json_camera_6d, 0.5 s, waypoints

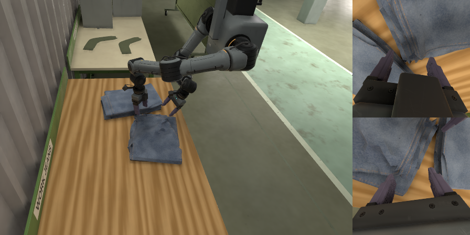R -51 -51 1477, -60 62 51, -56 -78 29, 72. L -210 -53 1446, -1 75 66, -45 58 -67, 75. Base. Camera 1810, 12 -76 -64
{"right": {"position": [-0.051, -0.051, 1.477], "rotation": [-0.577, 0.113, -0.809, -0.556, -0.780, 0.287], "gripper": 0.072}, "left": {"position": [-0.210, -0.053, 1.446], "rotation": [0.891, 0.303, -0.337, -0.453, 0.582, -0.675], "gripper": 0.075}, "base": [0.000, 0.000, 0.000]}

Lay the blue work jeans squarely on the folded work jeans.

{"right": {"position": [-0.059, -0.051, 1.474], "rotation": [-0.769, -0.092, -0.632, -0.385, -0.723, 0.573], "gripper": 0.079}, "left": {"position": [-0.198, -0.053, 1.446], "rotation": [0.974, 0.113, -0.196, -0.224, 0.605, -0.764], "gripper": 0.081}, "base": [0.000, 0.000, 0.000]}
